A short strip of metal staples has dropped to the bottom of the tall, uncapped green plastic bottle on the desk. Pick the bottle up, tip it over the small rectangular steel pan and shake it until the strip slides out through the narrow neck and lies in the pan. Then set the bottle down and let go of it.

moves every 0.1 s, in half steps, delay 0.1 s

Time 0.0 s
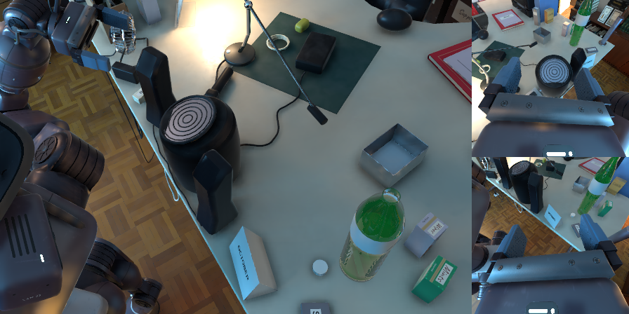C556 R457651270534530589593477472094e443715191 L432641415593528477472514405094e340700424

hold
L517500489501504504500
L544500470502512512500
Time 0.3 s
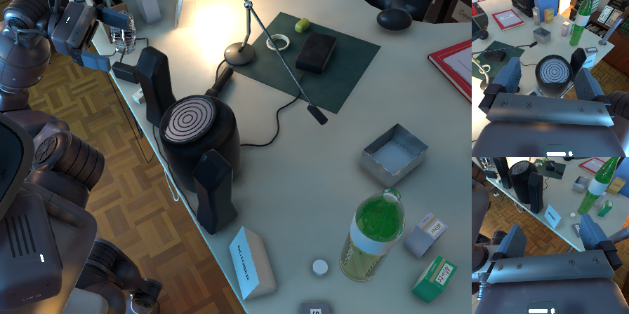C556 R457651270534530589593477472094e443715191 L433641414593529476471514405094e340699425

L571500451505518518500
L589502442504522522500
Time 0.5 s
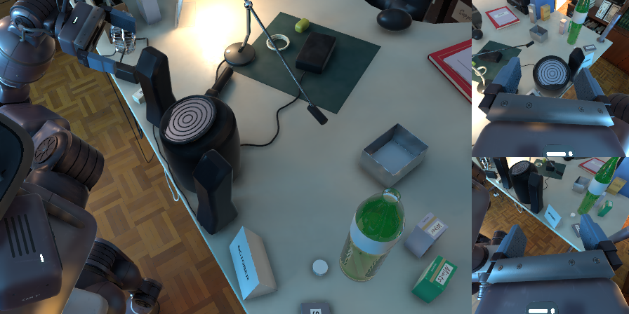C556 R457651270534530589593477472094e443715191 L440641410589535471464514408094e342691430

L596504439504524522500
L601508439504526522500
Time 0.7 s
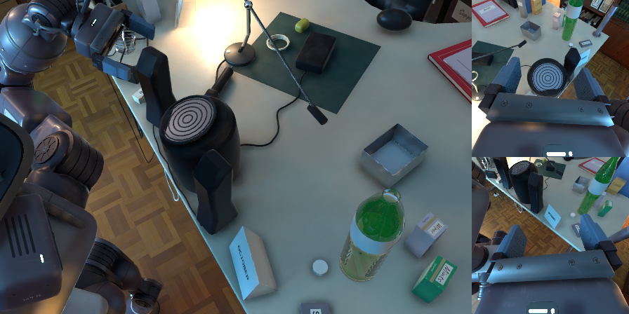C556 R457651270534530589593477472094e443715191 L452642402582544462453511412094e348679438

L602512441502524521500
L603514445499524520500
